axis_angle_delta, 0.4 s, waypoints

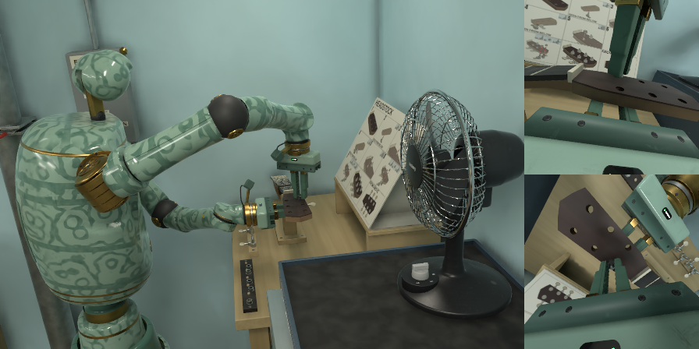R 572 -150 217, -1 -1 -100, -68 73 0, 12. L 568 -146 172, 97 -25 1, -25 -97 -1, 23. Base. Camera 123 -1350 735, 26 91 -33, 95 -30 -9

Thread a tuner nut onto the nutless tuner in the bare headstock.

right position: 0.0 0.0 0.0; rotation: 0.04 0.00 1.00 5.7; gripper: 2.7
left position: -0.1 0.0 0.1; rotation: 0.02 -0.95 -0.30 0.4; gripper: 0.0
base: 0.0 0.0 0.0
